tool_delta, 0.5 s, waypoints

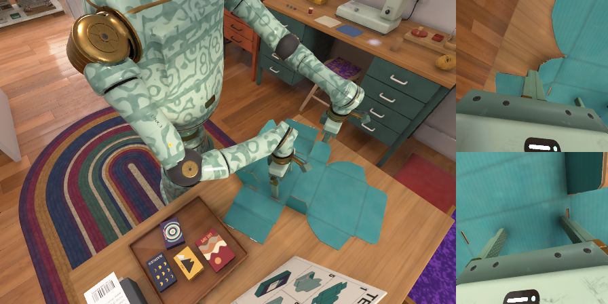R 187 730 439, 16 98 -9, -51 0 -86, 110. L 364 689 592, 1 100 1, -51 2 -86, 0. Base. Camera 746, 0 79 61, 100 0 0

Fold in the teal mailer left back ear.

R499500510501500500499 L500581482486499500501 B500500500
